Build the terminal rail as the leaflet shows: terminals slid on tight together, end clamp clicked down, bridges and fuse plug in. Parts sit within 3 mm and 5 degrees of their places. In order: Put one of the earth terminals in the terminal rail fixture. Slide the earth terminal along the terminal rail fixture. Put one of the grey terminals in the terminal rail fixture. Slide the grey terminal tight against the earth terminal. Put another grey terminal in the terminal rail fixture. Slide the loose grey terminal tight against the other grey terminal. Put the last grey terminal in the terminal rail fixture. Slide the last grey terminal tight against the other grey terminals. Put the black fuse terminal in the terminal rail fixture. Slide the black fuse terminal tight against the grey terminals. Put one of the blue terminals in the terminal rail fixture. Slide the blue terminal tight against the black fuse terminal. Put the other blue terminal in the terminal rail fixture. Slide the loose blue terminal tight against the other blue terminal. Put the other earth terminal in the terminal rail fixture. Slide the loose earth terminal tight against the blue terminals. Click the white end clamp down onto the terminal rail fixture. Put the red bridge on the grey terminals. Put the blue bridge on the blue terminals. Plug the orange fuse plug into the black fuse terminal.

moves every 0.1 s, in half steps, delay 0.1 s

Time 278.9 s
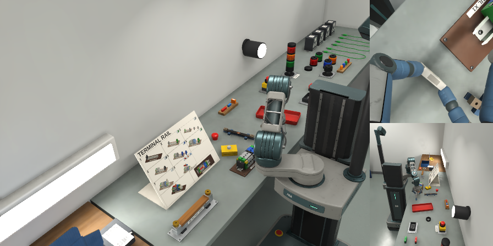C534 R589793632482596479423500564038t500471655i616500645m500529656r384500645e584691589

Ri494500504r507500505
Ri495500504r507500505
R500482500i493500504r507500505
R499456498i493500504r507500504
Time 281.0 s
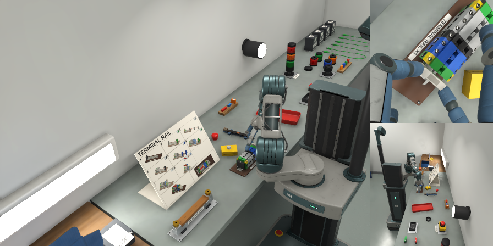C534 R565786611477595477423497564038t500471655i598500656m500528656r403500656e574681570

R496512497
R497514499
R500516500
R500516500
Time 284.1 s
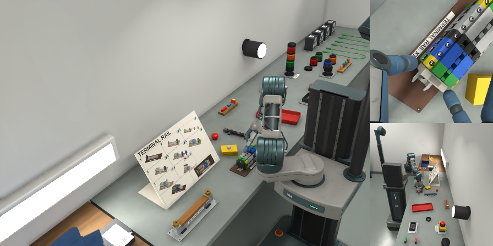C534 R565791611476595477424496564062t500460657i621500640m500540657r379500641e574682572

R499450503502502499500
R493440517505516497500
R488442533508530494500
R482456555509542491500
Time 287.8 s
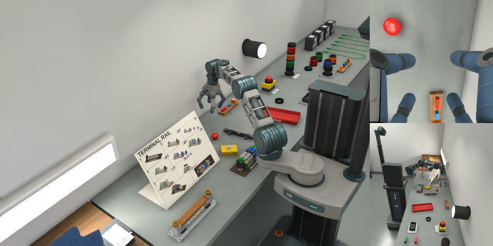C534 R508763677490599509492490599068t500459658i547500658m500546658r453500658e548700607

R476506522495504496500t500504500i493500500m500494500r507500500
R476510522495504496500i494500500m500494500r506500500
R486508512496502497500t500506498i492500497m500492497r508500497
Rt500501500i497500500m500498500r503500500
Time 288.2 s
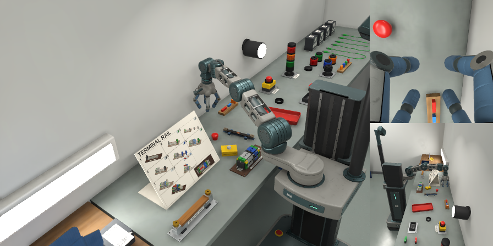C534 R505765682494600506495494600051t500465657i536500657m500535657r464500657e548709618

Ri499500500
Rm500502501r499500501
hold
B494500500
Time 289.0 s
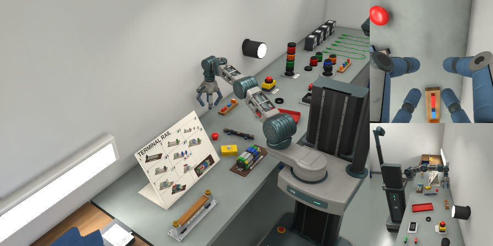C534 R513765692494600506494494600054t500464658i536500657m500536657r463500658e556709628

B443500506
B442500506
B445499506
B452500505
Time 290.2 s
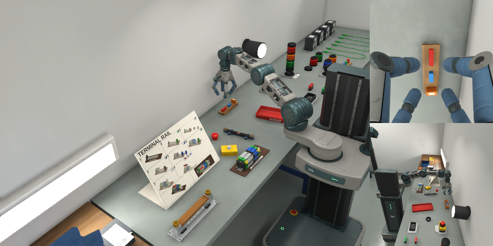C534 R532765716493600506491494599054t500464658i536500657m500536657r463500658e578708654

hold
R501534506t500501500i499500500m500499500r501500500
R505568513t500512496i482500494m500482494r518500494
R502584512t500504500i496500500m500495500r505500500
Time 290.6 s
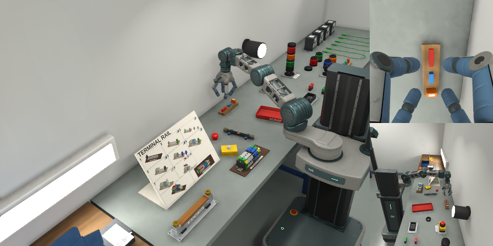C534 R533772717493600505491494599048t500467657i533500657m500533657r467500657e577712654

R499582512t500513496i481500493m500481493r520500493e484548495
R498576508t500524488i466500480m500466480r535500479
R496568505t500497501i505500502m500505502r495500502
R496556505t500488505m500516507
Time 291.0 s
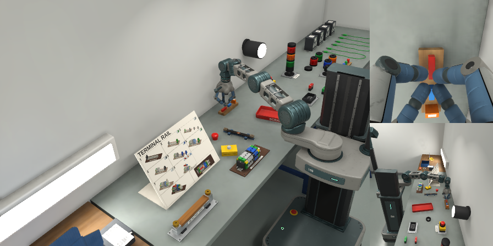C534 R533788719493600505491494599008t500485650i511500648m500511649r490500648e574720654

R496544502
R496524500
R497508499
R500500500
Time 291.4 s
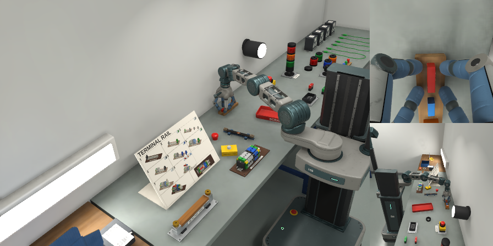C534 R532795719493600506491494599044t500469657i531500657m500531657r469500657e573723654

hold
Rt500506500i495500500m500494500r506500500
Rt500512500i489500500m500489500r511500500
Rt500502499i498500499m500497499r502500499
Rt500507497i489500496m500488495r511500495
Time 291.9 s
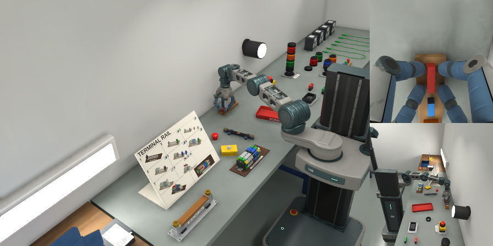C534 R532795719493600506491494599029t500477657i524500657m500524658r476500657e573723654

Rt500503500i496500500m500496500r504500500
Rt500503501i498500501m500497501r502500501
Rt500501501i500500502m500505502r494500502
Rt500503498i496500497m500495497r505500497
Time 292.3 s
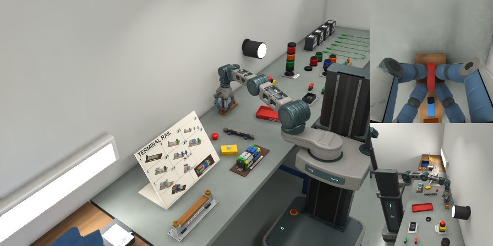C534 R532794719493600506491494599024t500479657i522500657m500521657r478500657e573723654

R503500501t500509495i485500492m500484492r516500492
Rt500517491i475500486m500473485r527500486
Ri478500488m500477487r523500488
Rt500514493i480500489m500479488
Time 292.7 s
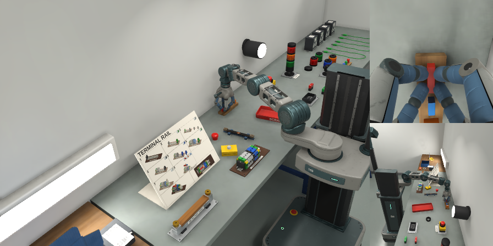C534 R532794719493600506491494599016t500482655i517500655m500517655r482500655e574723654

R497500499i480500489m500479488
hold
hold
R506470490
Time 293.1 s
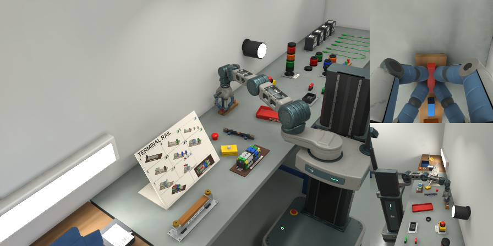C534 R532794719493600505491494599016t500482655i517500655m500517655r482500655e573723654

R511442478
R518426449503500501500
R523432424504500503500
R522444409514500509500
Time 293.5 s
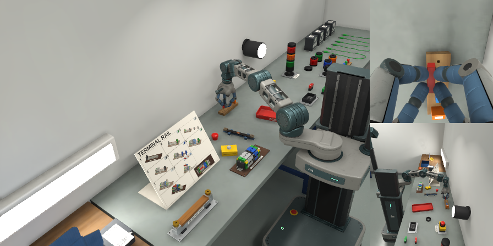C534 R535781710492599507491492599016t500482655i517500655m500517655r482500655e574708641

R520458410522500516500
R519464404524500519500
R521466394522500520500
R520470385519500519500
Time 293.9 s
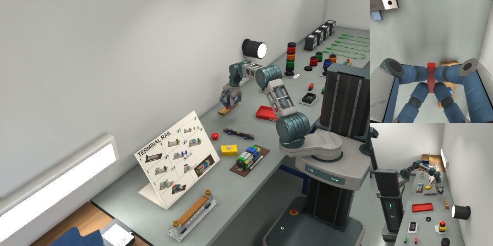C534 R539773690478595524494474596016t500482655i517500655m500517655r482500655e581689611

R520472380514500518500
R517476380509500513500
R516478381504500512500
R513480380500498509500i480499489m501478488r522499488
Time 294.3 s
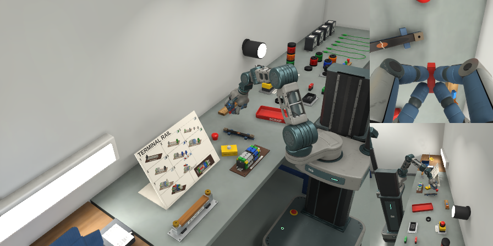C534 R542767664467589532497465594016t500482655i517500655m500517655r482500655e591678585

R512482382495498503500
R510482383490498498500
R509484382486498494500i480499489m501478487r522499487
R511486381480498488500
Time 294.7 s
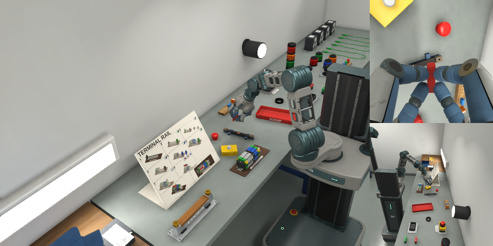C534 R544763639466590527496470595016t500483655i517500655m500517655r482500655e598672566

R510488383479498482500t500512494i480499489m501478487r522499487
R508490383478498476500i480499489m501478487r522499487
R507496381477500469500i480499489m501478487r522499487
R508504383478500464500i480499489m501478487r522499487
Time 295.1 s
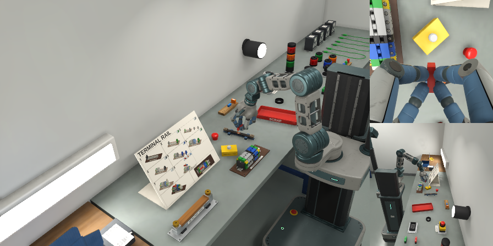C534 R547761613480597513492485599016t500482655i517500655m500517655r482500655e603670554

R507518385481500465500i480498489m501478487r522498487
R504536401488500473500i480498489m501478487r522498487
R503556433494500485500i480498489m501478487r522498486
R503564467i480498489m501478487r522498486
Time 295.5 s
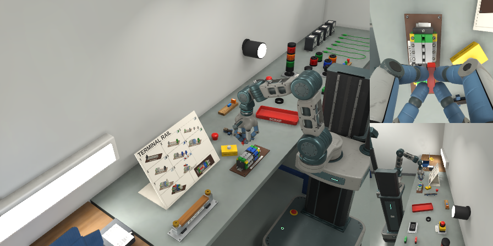C534 R549769593499600505490495599016t500482655i517500655m500517655r482500655e600671551

R502556487i480498489m501478487r522498486
R501540497i480498489m502478487r522498487
Ri480498489m502478487r522498487
R498504501i480498489m502478487r522498487
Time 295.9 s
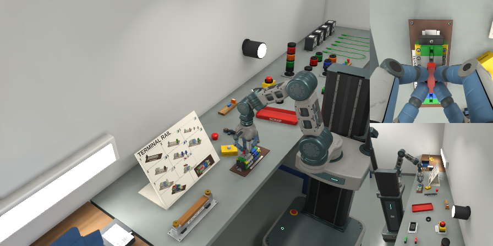C534 R549778591499600504490496599016t500483655i517500655m500517655r482500655e597672553

Ri480498489m502478487r522498487
Ri480498489m502478487r522498487
R500502500499500498500i480498489m502478487r522498487
R500508500496500497500i480498489m502478487r522498487
R498512501i480498489m502478487r522498487
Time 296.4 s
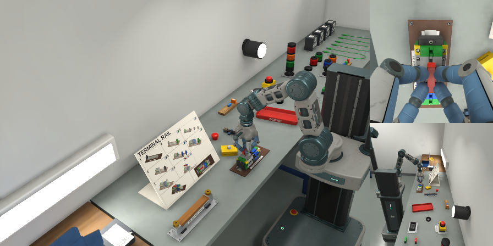C534 R549778591500600504490496599016t500483655i517500655m500517655r482500655e596672554

R499516503i480498489m502478487r522498487
R500518500i480498489m502478487r523498487e493510504
R500520500i480498489m502478487r523498487e493510504
R500518500t500511495i480498489m502478487r523498487e492506506
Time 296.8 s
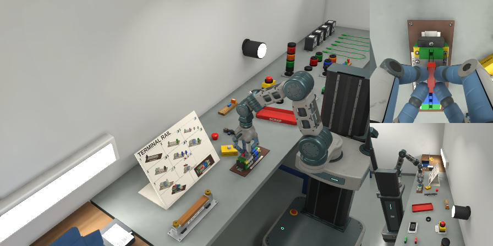C534 R549782591500600503490498599016t500483655i517500655m500517655r482500655e595674555

Ri480498489m502478487r523498486e495502503
Ri481497489m502478487r523498486
Ri481497489m502478487r523498486
Ri481497489m502478487r523497486
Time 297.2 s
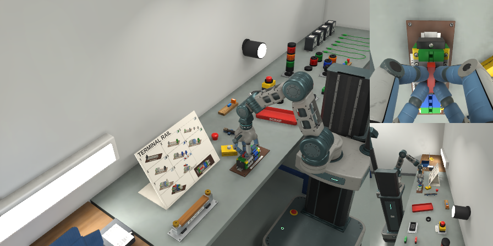C534 R549783591500600503490497599016t500482655i517500655m500517655r482500655e594674555

Rt500506497i489498494m501487493r513499493
R500500500t500501500i499500500m500499500r501500500
R500496500t500498500i502500500m500502500r498500500
R500496500t500496500i504500500m500504500r496500500
Rt500491500i509500500m500510500r491500500
R500498500t500488501i512500501m500512501r489500501
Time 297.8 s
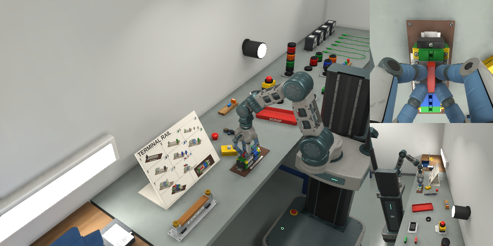C534 R549782591500600503490497599026t500478655i522500656m500522656r478500656e595674555

Rm500511501r490500501
Rt500495501i506500501m500505501r495500501
Rt500499501i502500501
R500488500
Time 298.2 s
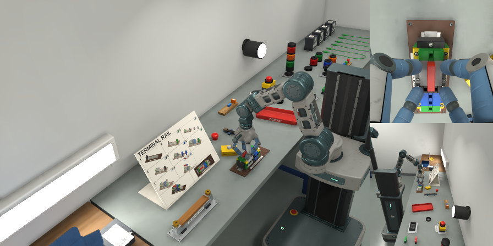C534 R549782591500600503490497599045t500468657i531500657m500531657r469500657e595674555

R500462500
R499438507
R495424525499500503500
R492428552503500510500
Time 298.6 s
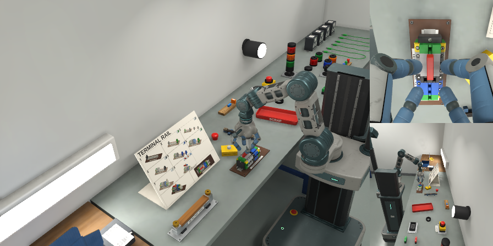C534 R548770594499600503490497599044t500468657i532500657m500531657r469500657e599672552

R489446581508500523500
R487466600512500532500
R487482607518502534500
R485494608519502531500
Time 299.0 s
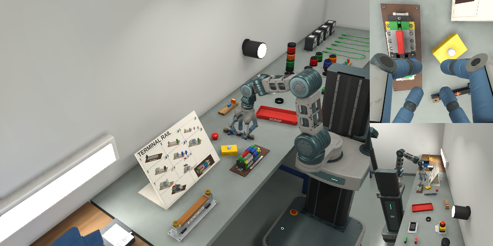C534 R545762613480597511492487599044t500468657i532500658m500531657r469500657e601670555

R483500609520502525500
R482502611520502521500
R482504611517502516500
R481506610515500510500
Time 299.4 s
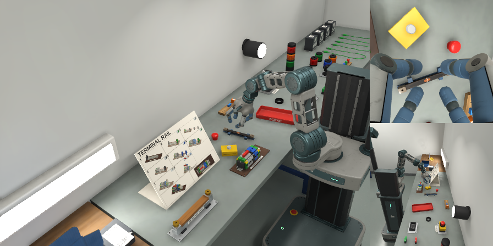C534 R541762637466591524496473596044t500468657i532500658m500531657r469500657e598672566

R480508611512500505500
R480508611508502498500
R480508611503502494500e463534583
R480508611500502491500
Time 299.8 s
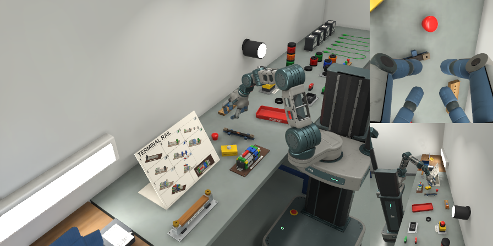C534 R537763661466590529497468595044t500468657i532500658m500531657r469500657e590677583

R480508611496502488500
R479508613492500486500
R479506613486500482500
R480504611482502480500
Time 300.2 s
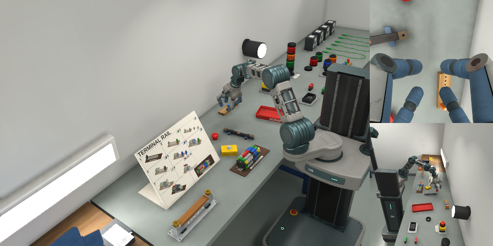C534 R533765687479595521493477597044t500468657i532500658m500531657r469500657e580687607

R481502605480502479500
R480500594479500482500
R485498574484500488500
R489498556492500493500
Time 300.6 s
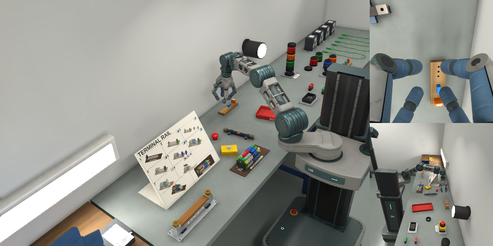C534 R530765704491599509492490599044t500468657i532500658m500531657r469500657e573702636

R490496546494498497500
R494498535496498497500
R501502520497500499500
hold
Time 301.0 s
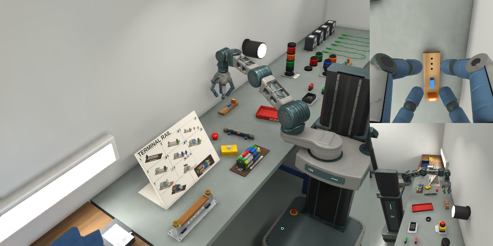C534 R529765711494600505491494599044t500468657i532500658m500531657r469500657e574708649

hold
hold
R501500502 B495500500
B483500500
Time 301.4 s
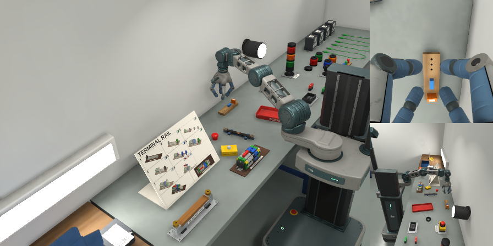C534 R529765711493600505491494599044t500468657i532500658m500531657r469500657e575708650

B468500499
B459500498
B461500498
B472500499
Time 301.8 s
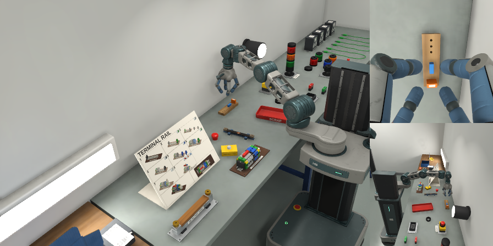C534 R540765725493600505492494600044t500468657i532500658m500531657r469500657e586708663

B487500499
hold
hold
hold
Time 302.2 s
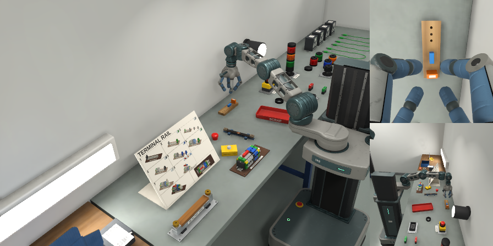C534 R542765727493600505492494599044t500468657i532500658m500531657r469500657e588707665

hold
hold
hold
R502532508
R503566514500498500500
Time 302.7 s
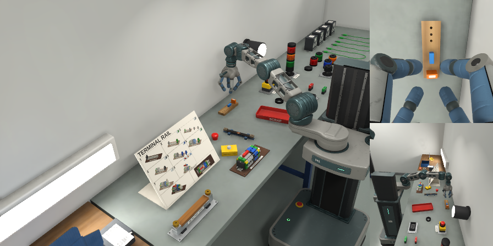C534 R542765727493600505492494599044t500468657i532500658m500531657r469500657e587709665

R500586513
R499582512502498499500
R499574507
R496568505
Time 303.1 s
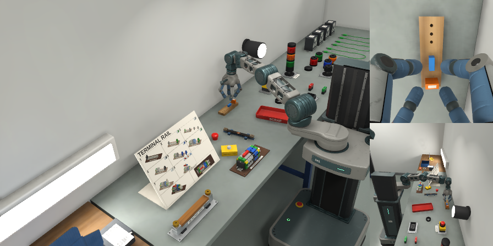C534 R542783730493600505490494599044t500468657i532500658m500531657r469500657e585718665

R495558503e491534500
R496544502e494528501
R498524501
R500508500
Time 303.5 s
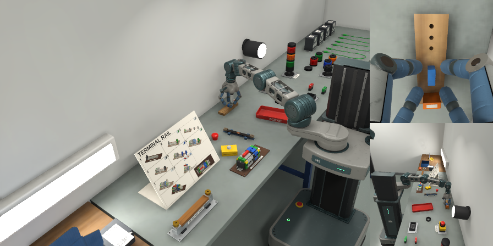C534 R542794730494600505490494599044t500468657i532500658m500531657r469500657e583724666

hold
hold
Rt500506500i494500500m500495500r505500500
Rt500502500i498500500m500498500r501500500
Rt500505498i491500497m500491497r509500497
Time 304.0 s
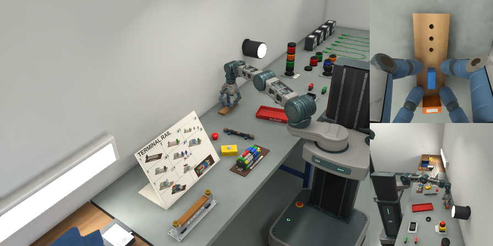C534 R542795730494600506490494599040t500471657i529500658m500529657r471500657e583724665

Rt500505500i495500500m500495500r504500500
Rt500504501
Ri498500501r501500501
Rt500504501i496500501m500497501r503500501
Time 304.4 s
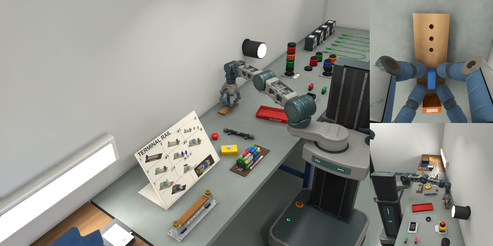C534 R542795730494600506490494599029t500476658i524500657m500524657r475500657e583723665

Ri497500500r504500500
Rt500503499i498500499m500498499r502500500
Rt500501499i499500500m500498500r502500500
hold
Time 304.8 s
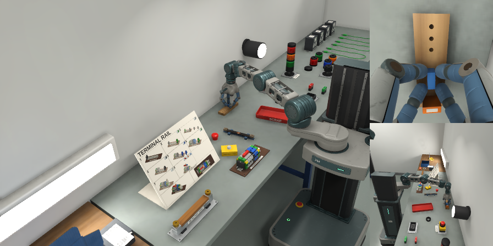C534 R542795730494600506490494599024t500479658i521500657m500522657r478500657e583723665

hold
R503474494t500504499i495500498m500495498r505500498
R509446484t500508496i488500494m500489494r511500494
R517430459t500509496i486500493m500487493r514500493
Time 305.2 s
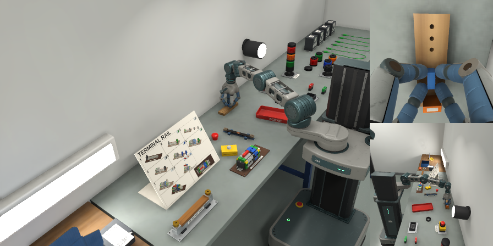C534 R542791730493600506491494599021t500480657i520500657m500520657r480500657e584719663

R524432435501500502500t500506497i490500495m500491495r509500496
R521442416509500509500t500506497i490500495m500491495r509500496e517404387
R521452407520500516500t500507497i488500494m500489495r511500495e529398362
R520458397524500519500t500508496m500488494r512500494
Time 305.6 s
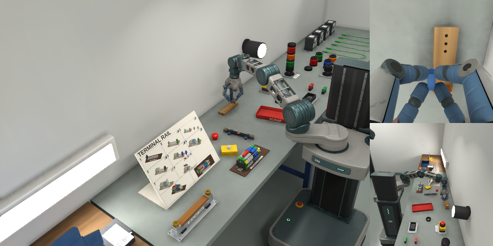C534 R546778716488599511491488599018t500482656i519500656m500518656r481500656e587700641

R521464391522500520500i486500493m500487494r513500494
R520470389518500520500
R518474389512500518500t500509496
R515476388508500516500
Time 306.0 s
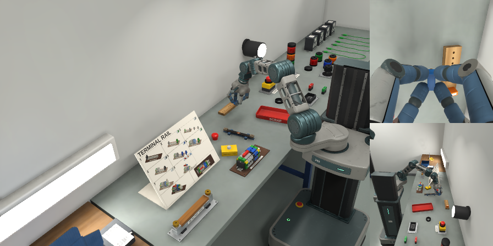C534 R550770693473593526494471596017t500482656i518500656m500518656r482500656e598685612

R513478389505498513500
R513480389501498511500t500508496i487500493m500488494r512500494
R511482390497498506500t500507497i488500494m500489495r511500495
R510482391492498502500
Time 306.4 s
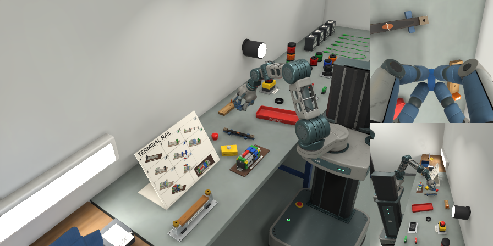C534 R552765666463588529496468595017t500482656i518500656m500518656r482500656e607676591

R510484391488498499500
R510486391486500494500i489500495m500490495r510500495
R509486389483498489500t500506497i490500495m500491495r509500495
R507488390482498483500i491500496m500491496r509500496
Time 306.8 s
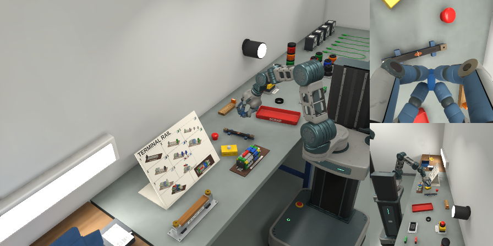C534 R554762646464591522495475597017t500482656i518500656m500518656r482500656e614672576

R507490390482498478500m500492496r508500496
R504494389480500472500i490500495m500490496r510500496
R504500389481500465500t500507497i489500495m500490495r510500495
R503514392486500469500
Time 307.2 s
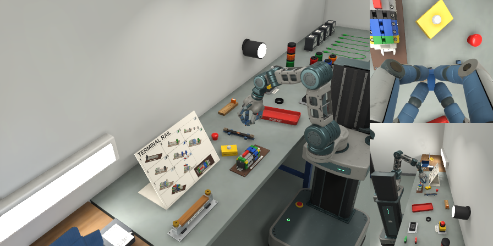C534 R556760622480597510492488599018t500482656i518500656m500518656r482500656e616671567

R504530396490500476500
R507546424494500485500t500506497i490500495m500491496r509500496
R503558460
R500558484
